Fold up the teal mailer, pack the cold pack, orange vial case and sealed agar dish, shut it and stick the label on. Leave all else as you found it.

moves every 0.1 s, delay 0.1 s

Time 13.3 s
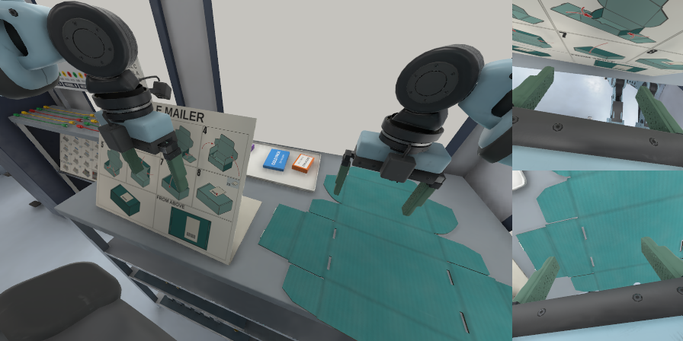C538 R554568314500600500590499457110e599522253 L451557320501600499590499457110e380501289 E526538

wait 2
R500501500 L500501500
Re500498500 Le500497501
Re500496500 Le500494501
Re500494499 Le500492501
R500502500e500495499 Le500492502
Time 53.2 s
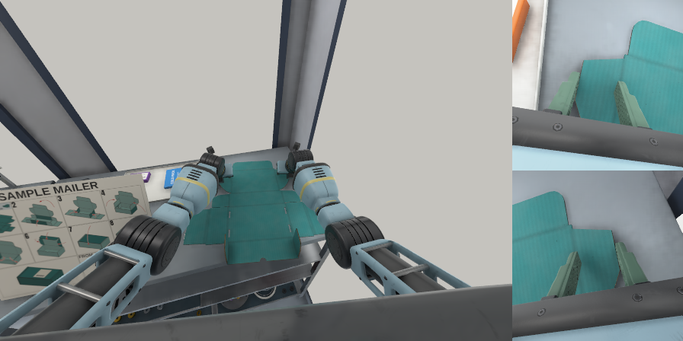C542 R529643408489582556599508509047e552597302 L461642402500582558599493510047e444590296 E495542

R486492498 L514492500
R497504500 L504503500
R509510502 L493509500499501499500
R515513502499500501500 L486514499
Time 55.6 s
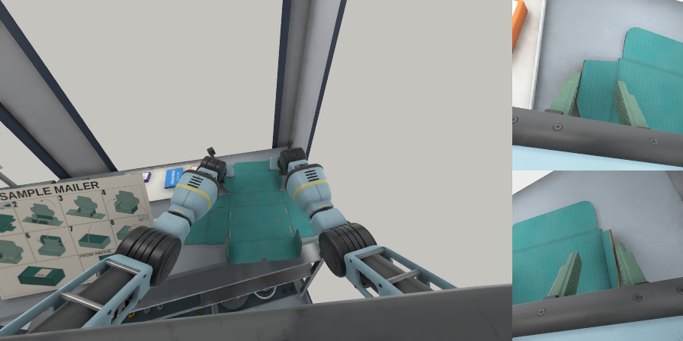C542 R517638407484576563599512510046e548600299 L461644402501578563599491510046e444595293 E495542

R472512497497500514500
R475517498496500516500 L502499500
R484519499497499513500 L507492501
R492517500498499507500 L514482502501500499500
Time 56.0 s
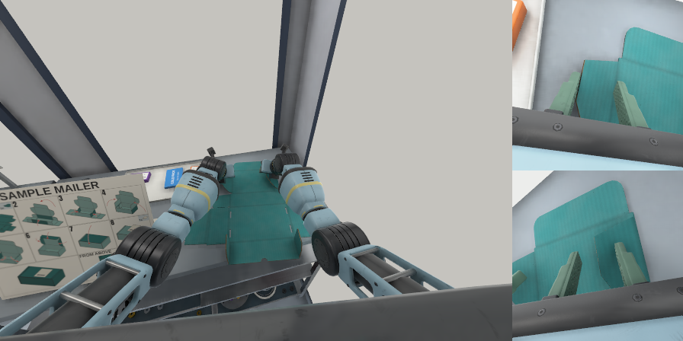C542 R507644406469574559594532509046e545599299 L462643402501578563599491510046e444595293 E495542

R497511500 L522480502502500499500
R499508498 L526488502501500499500
L529498503500500495500
L530505504500500490500
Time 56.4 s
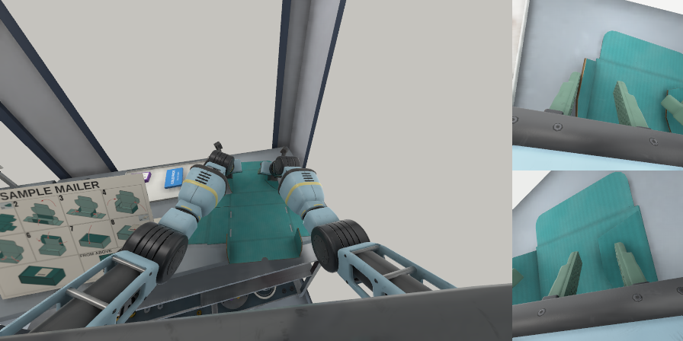C542 R507645407468573560594534509045e544598300 L472637404503577564599488510046e449592294 E495542

L528512503500501486500
L525517503500501483500
L516519502500501487500
R499506498 L508517502499501493500
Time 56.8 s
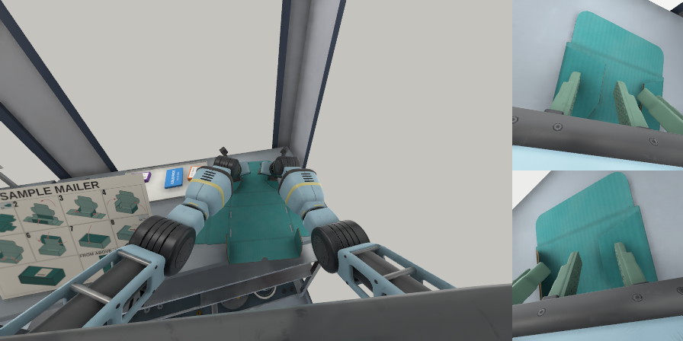C542 R507645407468573560594534509045e544598300 L482644404519574565594468509046e453588296 E495542

R504492499500500499500 L504511501
R510473499501500497500 L502507500
R519458502503501492500
R526457503504501488500
